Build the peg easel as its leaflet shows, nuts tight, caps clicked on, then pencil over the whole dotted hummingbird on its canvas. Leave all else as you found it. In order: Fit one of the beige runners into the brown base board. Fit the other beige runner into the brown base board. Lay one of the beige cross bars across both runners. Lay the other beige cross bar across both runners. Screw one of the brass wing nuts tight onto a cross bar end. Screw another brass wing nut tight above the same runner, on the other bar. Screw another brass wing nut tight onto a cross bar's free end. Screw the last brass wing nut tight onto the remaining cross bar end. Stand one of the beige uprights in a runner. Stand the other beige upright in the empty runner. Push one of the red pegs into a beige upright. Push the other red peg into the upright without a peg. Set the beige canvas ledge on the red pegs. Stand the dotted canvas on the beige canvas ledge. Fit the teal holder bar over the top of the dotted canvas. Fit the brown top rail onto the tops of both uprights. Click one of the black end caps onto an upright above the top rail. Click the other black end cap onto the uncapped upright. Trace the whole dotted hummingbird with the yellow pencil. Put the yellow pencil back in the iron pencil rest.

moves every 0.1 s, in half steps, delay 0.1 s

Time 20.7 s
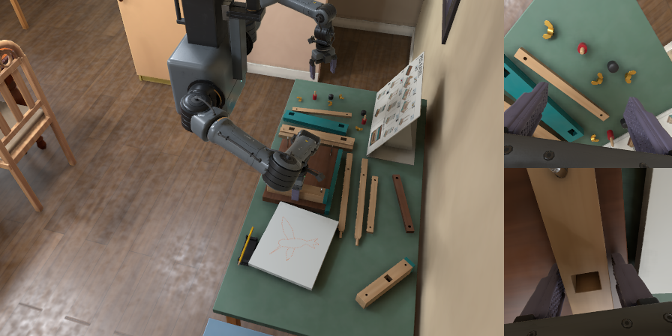C550 R542859526500600500471500404062e521754465 L582828675506600494593497537094e518744717

R500498500
R500490500
R500476500
R500460500
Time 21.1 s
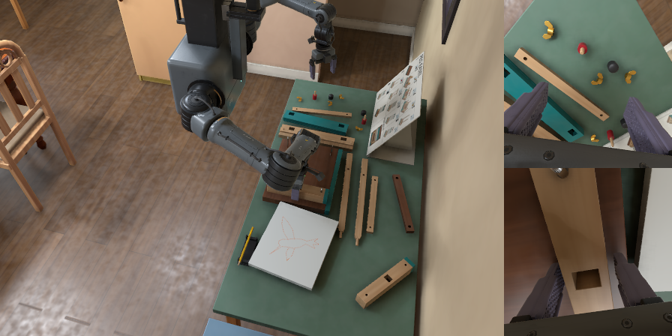C550 R542857526500600500471500404062e521753465 L582828675506600494593497537094e518744717

R500444500
R500428500
R500420500e499438496 Le500500500
R500416500e501418504
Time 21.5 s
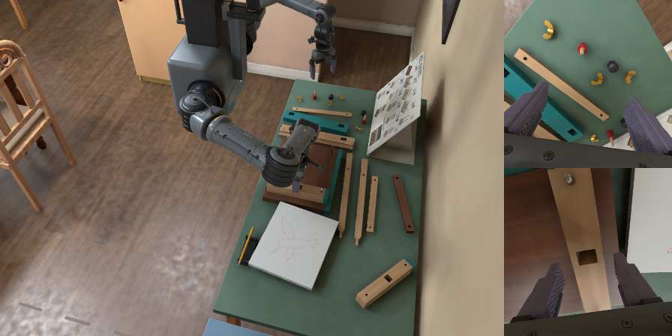C550 R542843526500600500471500404062e520747463 L582828675506600494593497537094e518744717

R500424500e497430503
R500446500e494454500
R498470501e497470503
R500486500
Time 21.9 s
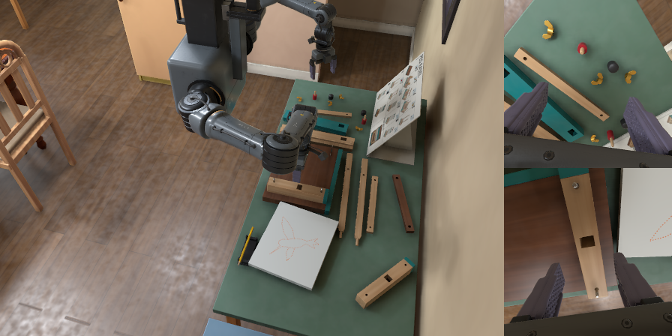C550 R542829526500600500471500404062e519732463 L582829675506600494593497537094e518744717

hold
hold
hold
B500500506
B501500519
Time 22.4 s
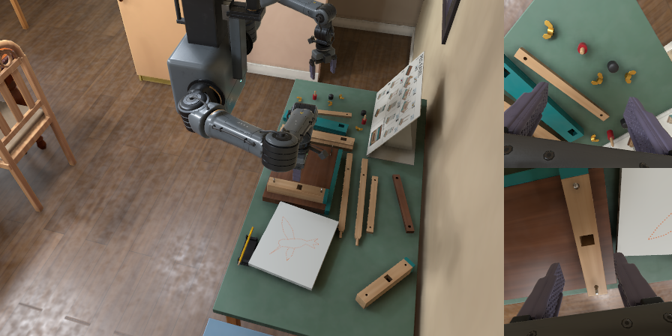C550 R542828526500600500471500404062e519730463 L582828675506600494593497537094e518744717

B503500535
B504499549
B504499560
B504499567
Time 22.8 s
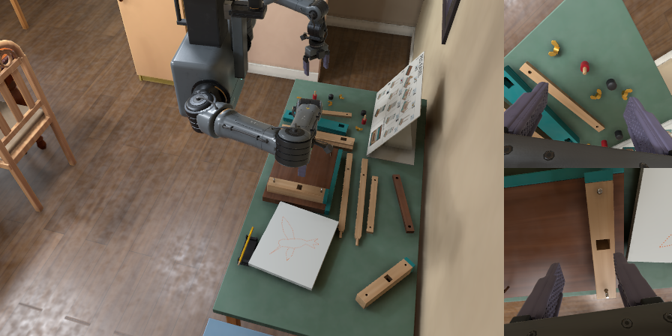C550 R548828533500600500480500402062e531730468 L574828686507600494589497546094e506744722

B505500569
B505500568
B504499564
B503499555
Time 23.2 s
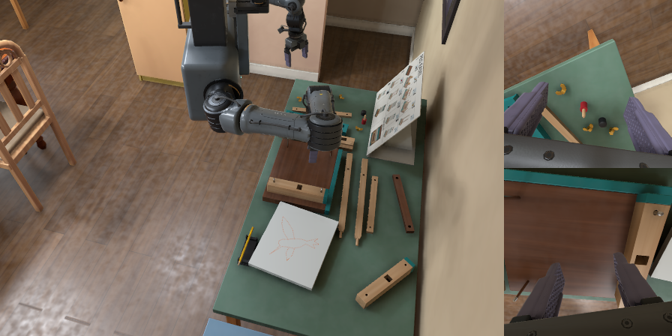C550 R558828551500600500501500400062e555730484 L551828705508600496578496563094e477744726

B503500543
B502500529
B501500513
hold
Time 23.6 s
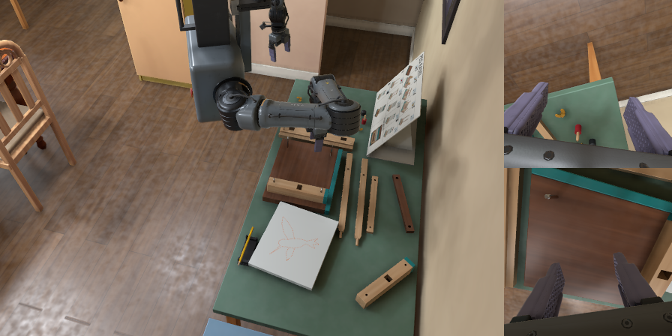C550 R562828563500600500515500401062e568730496 L534828716508600497568496573094e458744726

hold
hold
hold
hold
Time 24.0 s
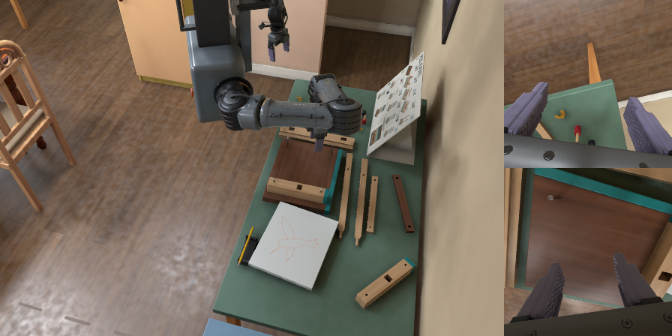C550 R562828563500600500515500401062e569730497 L534828716508600497568497573094e458744726

hold
R508504475500514498500
R518508446502530498500
R526514419505544497500
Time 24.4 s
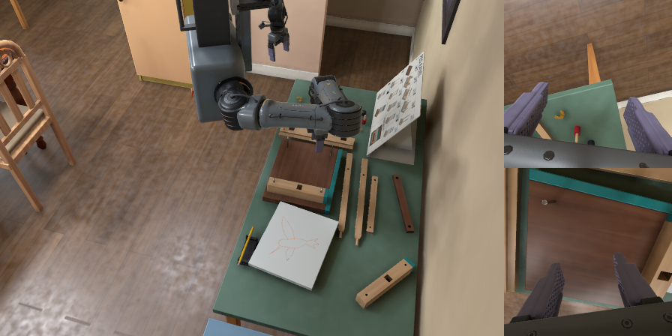C550 R564829560501600500508500400062e568730495 L534828716508600497568497573094e458744726

R533516404505552495500
R533518400505556497500
R533518400507558497506e436512403
R534516398507558497500
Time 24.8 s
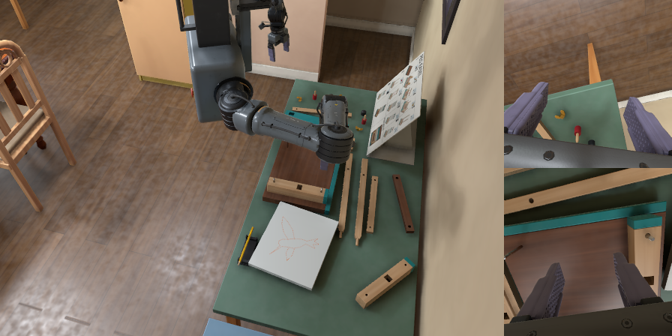C550 R571832539504600503468504405062e558735473 L534828716508600497568497573094e458744726

R536516398507556497500
R536518398507556497500
R533518400509558497500
R533518400509558497500
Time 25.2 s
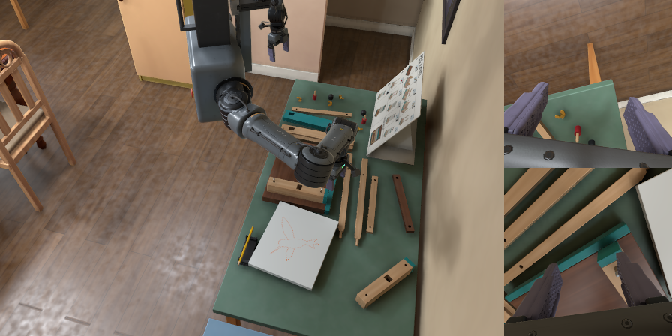C550 R578836517508599506431510428068e542738455 L534828716508600497568497573094e458744726

R534518398509556497500
R535516400510556498500
R535516400510556500500e450508472
R536518398510556500500e461504480
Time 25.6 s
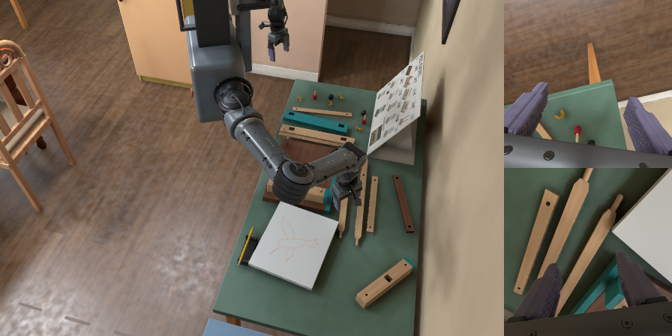C550 R586840494513599509407515465068e527742445 L534828716508600497568497573094e458744726

R535516400512556500500e466504485
R535516400512556500500
R533518400512556500500
R535518400514556502500
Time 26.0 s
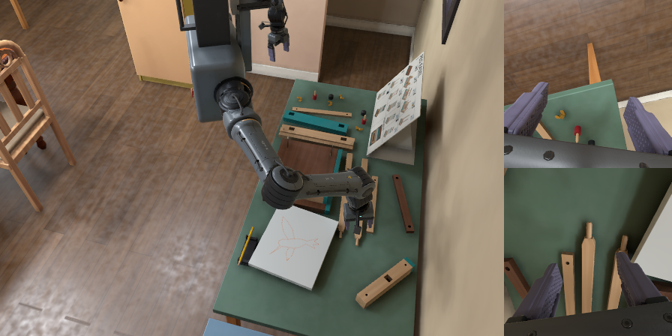C550 R593844472517598512402516509068e519743441 L534828716508600497568497573094e458744726

R535516400514556502500
R535516400514556500500
R533518400516554502500
R533518400516554502500
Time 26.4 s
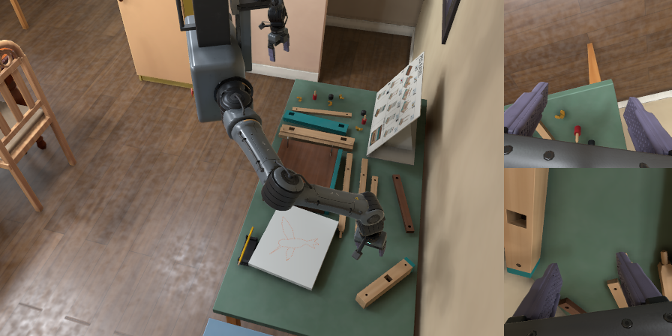C550 R601848450521597515415511551068e520745441 L534828716508600497568497573094e458744726

R535514402516554502500
R529514413514546502500e541510522
R522510435510536501500e537512520
R514504464504520501500e521510511
